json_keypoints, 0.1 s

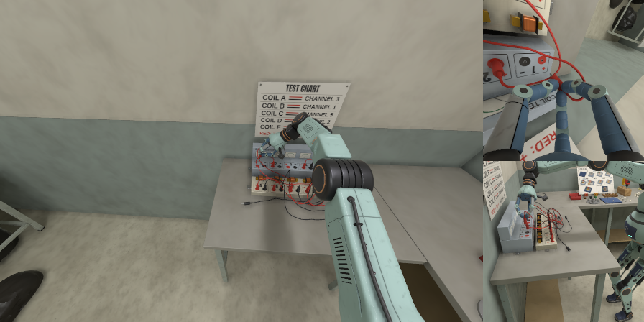R 723 152 177, 18 63 -75, 26 71 66, 7, tips 0 -17 147, 9 0 143, -9 1 143. Base. Camera 56 215 691, 75 5 -66, 6 -100 0
{"arm": {"points": [701.1, 76.4, 267.1, 719.5, 142.7, 167.8, 726.4, 161.8, 185.5], "thumb": [0.0, -17.2, 146.9], "index": [8.5, 0.3, 143.0], "middle": [-8.8, 0.9, 142.8]}, "base": [0.0, 0.0, 0.000]}

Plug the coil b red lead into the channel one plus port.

{"arm": {"points": [699.2, 72.6, 281.0, 717.9, 139.5, 182.3, 724.3, 157.4, 198.9], "thumb": [0.0, -14.2, 145.8], "index": [-7.6, -4.2, 132.7], "middle": [7.1, -3.8, 132.6]}}
